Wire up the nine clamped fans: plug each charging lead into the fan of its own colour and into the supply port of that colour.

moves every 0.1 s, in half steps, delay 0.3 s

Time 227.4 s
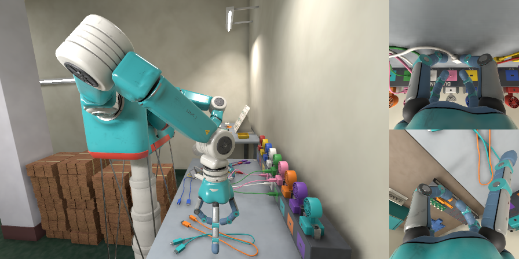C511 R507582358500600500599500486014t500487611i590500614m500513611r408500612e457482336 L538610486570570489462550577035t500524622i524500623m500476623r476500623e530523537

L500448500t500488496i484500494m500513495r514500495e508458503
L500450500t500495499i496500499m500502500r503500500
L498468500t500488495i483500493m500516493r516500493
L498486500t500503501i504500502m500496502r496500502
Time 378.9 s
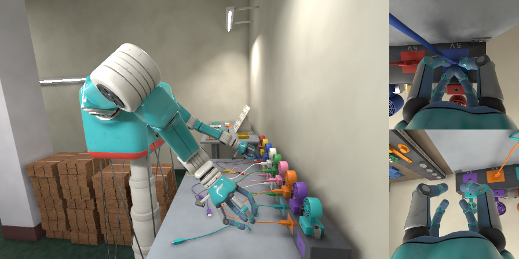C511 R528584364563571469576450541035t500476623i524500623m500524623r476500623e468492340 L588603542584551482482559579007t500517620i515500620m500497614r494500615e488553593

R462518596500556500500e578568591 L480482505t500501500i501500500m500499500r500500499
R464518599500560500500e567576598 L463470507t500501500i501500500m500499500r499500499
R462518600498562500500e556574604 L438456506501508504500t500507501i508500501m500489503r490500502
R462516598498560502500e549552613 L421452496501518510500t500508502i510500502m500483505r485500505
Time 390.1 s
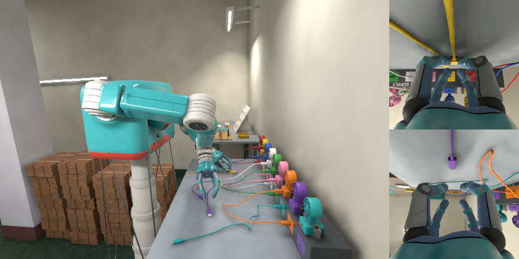C511 R508596419504571430574450455035t500476623i524500623m500524623r476500623e501516398 L540610513569571485466550579019t500517622i517500621m500484622r484500622e482560590

Lt500486492i481500489m500521488r520500488
Lt500472481i464500471m500539468r538500469
Lt500466470i458500454m500542453r542500454
L498492500t500469473i459500456m500532464r533500464
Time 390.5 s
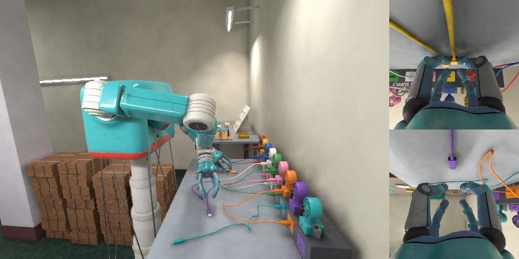C511 R508596419504571430574450455035t500476623i524500623m500524623r476500623e501516398 L540610513569571485465550579016t500516622i515500622m500486622r486500621e482560590

L498480500
L500466500m500530466
L500454500
L500458498e517484506
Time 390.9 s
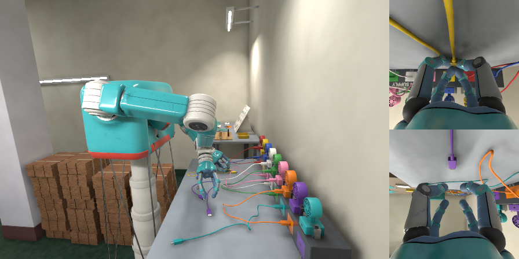C511 R508596419504571430574450455035t500476623i524500623m500524623r476500623e501516398 L540610513569571486465550579002t500512620i514500621m500497616r495500616e482560590

L500476500
hold
L498498500
hold
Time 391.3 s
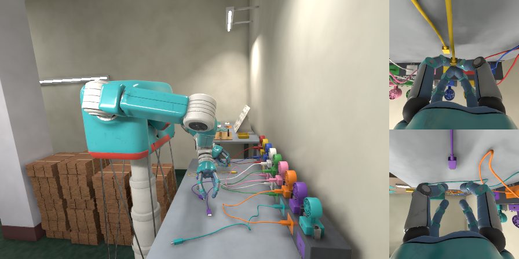C511 R508596419504571430574450455035t500476623i524500623m500524623r476500623e501516398 L540602513569571486466550579002t500512620i514500621m500497616r495500616e484557591

L506484501
L519460508500498500500
L544446516
L570448527500496500500
L589456533500494500500
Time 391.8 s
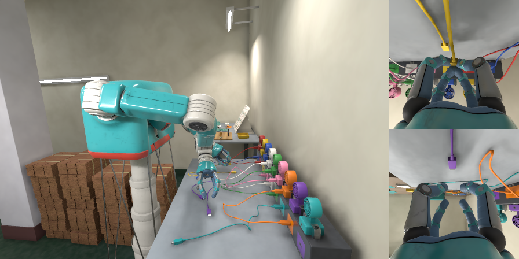C511 R508596419504571430574450455035t500476623i524500623m500524623r476500623e501516398 L541599514569571486465550579002t500512620i514500621m500497616r495500616e485557591

L599462536500494500500
L598472528500496500500
L593484516500496500500
L577494504
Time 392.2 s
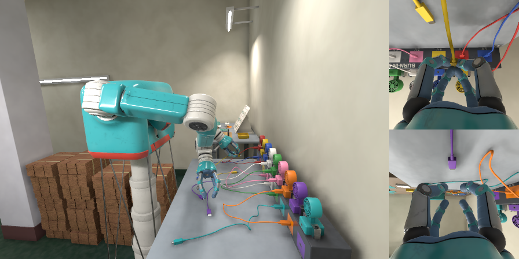C511 R508596419504571430574450455035t500476623i524500623m500524623r476500623e501516398 L557590520570571488463550578002t500512620i514500621m500497616r495500616e492549593

L558500497
L536500495500500498500
L516498498
hold
